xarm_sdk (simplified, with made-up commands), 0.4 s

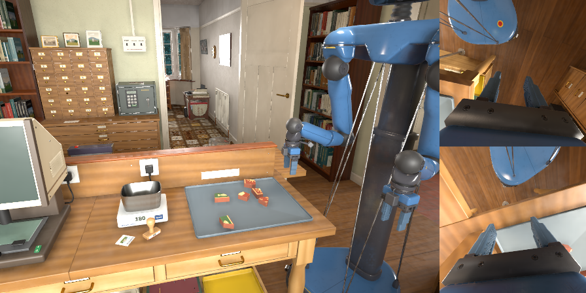R 269 -253 94, 0 0 -100, 39 92 0, 73. L 270 248 94, 0 0 -100, 18 98 0, 50. Base. Camera 1172 619 642, -47 -82 -34, -87 50 0
right.set_servo_cartesian([268.7, -252.5, 94.3, -180.0, 0.0, 157.4])
right.set_gripper_position(664)
left.set_servo_cartesian([269.9, 248.4, 94.2, 180.0, 0.1, 169.4])
left.set_gripper_position(448)
base.move(0.0, 0.0, 0.0)

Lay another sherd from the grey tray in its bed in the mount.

right.set_servo_cartesian([267.4, -252.2, 94.9, -180.0, 0.1, 157.4])
left.set_servo_cartesian([268.8, 248.8, 94.5, 180.0, 0.2, 169.4])
base.move(15.4, 2.0, -1.1)
